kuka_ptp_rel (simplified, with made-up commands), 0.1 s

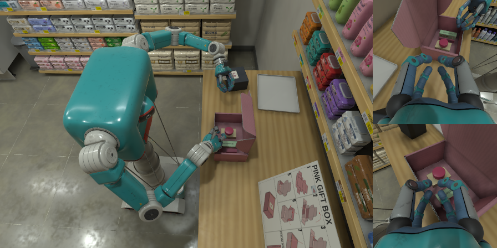R joints 22 20 -28 117 -135 64 -57, 442 -27 960, 42 74 -52, 42 -67 -62, 20, tips 0 -17 124, 17 0 123, 0 17 123, -16 0 123. L joints 28 61 -26 107 -74 50 -91, 476 214 1018, 30 -82 -49, -56 -57 61, 20, tips 0 17 124, 17 0 123, 0 -17 123, -17 0 123. Torso joints 493. Base. Camera 381 -563 1891, -9 54 -84, 99 9 -5

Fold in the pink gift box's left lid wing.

R: PTP_REL {A1 -0.20, A2 0.03, A3 -0.16, A4 -0.90, A5 0.26, A6 -0.82, A7 -0.73}
R: GRIP(20.6)
L: PTP_REL {A1 0.67, A2 -0.69, A3 0.13, A4 -2.03, A5 1.21, A6 1.33, A7 -1.71}
L: GRIP(20.7)
